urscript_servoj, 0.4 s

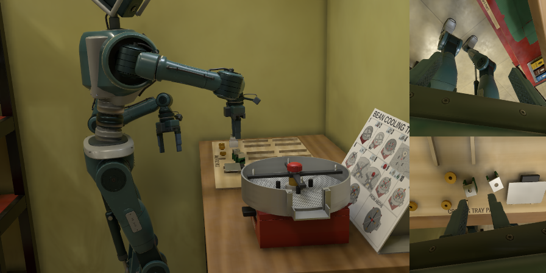R joints 73 18 -88 87 -106 86 75, 458 -32 115, 0 -1 -100, -9 -100 1, 34. L joints -22 14 -12 135 22 -105 50, 227 156 37, 0 -24 -97, 44 -87 21, 110. Torso joints 487. Base. Camera -131 -1695 549, 26 94 -24, 96 -28 -5
servoj([1.2672, 0.3073, -1.5429, 1.5202, -1.8582, 1.5017, 1.3060]) # right
rq_move(177) # right
servoj([-0.3870, 0.2466, -0.2148, 2.3581, 0.3830, -1.8284, 0.8702]) # left
rq_move(0) # left
set_torso([0.487])
set_base([0.000, 0.000, 0.0000])

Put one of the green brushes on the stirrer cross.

servoj([1.2325, 0.2428, -1.5714, 1.4353, -1.8887, 1.4562, 1.2424]) # right
servoj([-0.3875, 0.2465, -0.2141, 2.3580, 0.3840, -1.8278, 0.8697]) # left
